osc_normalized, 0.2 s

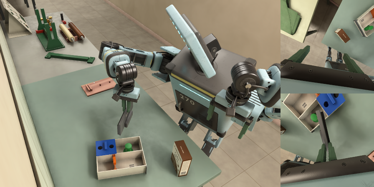R 443 -180 1110, 0 0 -100, 48 -88 0, 9. L 362 235 1263, 0 0 -100, 0 -100 0, 110. Base. Camera 972 373 1843, -57 -51 -64, -69 72 4

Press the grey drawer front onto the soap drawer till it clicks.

[0.073, 0.286, 0.022, -0.004, 0.003, 0.196, 0.99, 0.000, 0.000, 0.000, 0.000, 0.000, 0.000, -1.00, 0.000, 0.000, 0.000]
